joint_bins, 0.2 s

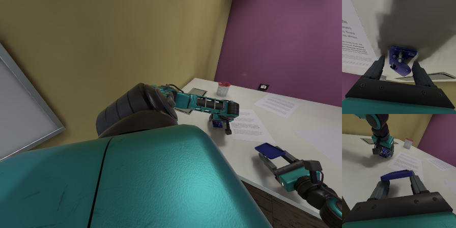R joints 50 -8 -68 50 -63 27 -107, 508 254 79, 18 95 -24, 89 -6 45, 54. L joints 32 64 -47 87 29 -77 92, 470 549 20, 24 57 -79, -92 38 0, 74. Torso joints 132. Camera 61 84 489, 19 77 -61, 97 -24 0

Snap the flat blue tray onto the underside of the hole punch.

128 128 128 128 128 128 128 120 130 133 130 134 133 124 122 228 128
